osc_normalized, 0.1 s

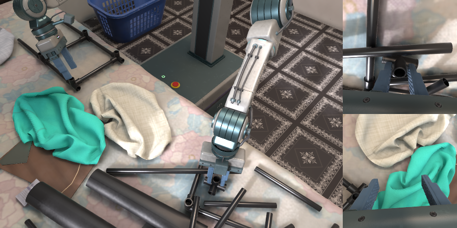R 676 31 161, -6 41 -91, 60 74 29, 72. L 586 585 40, 17 11 -98, -52 85 0, 26. Camera 914 726 744, -45 -44 -78, -70 71 0

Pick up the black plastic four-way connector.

[0.000, 0.000, 0.000, 0.000, 0.000, 0.000, -0.31, 0.000, 0.000, 0.000, 0.000, 0.000, 0.000, 0.99]
